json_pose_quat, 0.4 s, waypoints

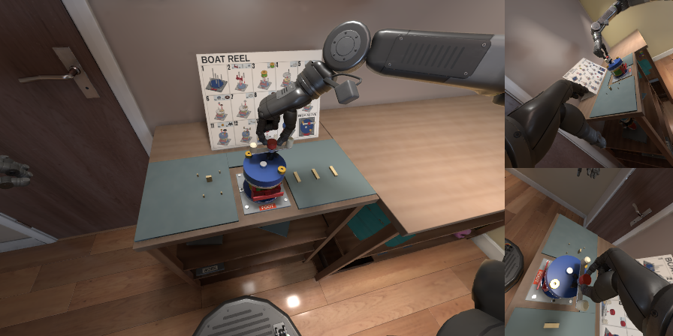R 475 -153 170, -1 0 -100, 26 96 0, 10, tips 14 30 124, 15 63 125, 7 45 63, -10 43 56, -22 42 51. L 388 344 187, 21 -45 -87, -37 78 -50, 96, tips 15 12 123, 21 -106 124, 4 -106 125, -13 -107 122, -28 -104 102. Base. Head -13 40. Camera 155 -19 462, 63 -17 -76, -22 -97 4
{"right": {"position": [0.475, -0.153, 0.170], "rotation": [0.004, -0.132, -0.991, 0.000], "gripper": 0.010, "thumb": [0.014, 0.030, 0.124], "index": [0.015, 0.063, 0.125], "middle": [0.007, 0.045, 0.063], "ring": [-0.010, 0.043, 0.056], "little": [-0.022, 0.042, 0.051]}, "left": {"position": [0.388, 0.344, 0.187], "rotation": [0.057, -0.209, 0.943, -0.254], "gripper": 0.096, "thumb": [0.015, 0.012, 0.123], "index": [0.021, -0.106, 0.124], "middle": [0.004, -0.106, 0.125], "ring": [-0.013, -0.107, 0.122], "little": [-0.028, -0.104, 0.102]}, "base": [0.000, 0.000, 0.000], "head": [-0.227, 0.697]}

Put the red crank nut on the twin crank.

{"right": {"position": [0.474, -0.152, 0.169], "rotation": [0.002, -0.463, -0.886, 0.002], "gripper": 0.000, "thumb": [0.018, 0.048, 0.118], "index": [0.018, 0.048, 0.119], "middle": [0.006, 0.046, 0.063], "ring": [-0.011, 0.043, 0.056]}, "left": {"rotation": [0.057, -0.209, 0.943, -0.253]}, "head": [-0.230, 0.697]}
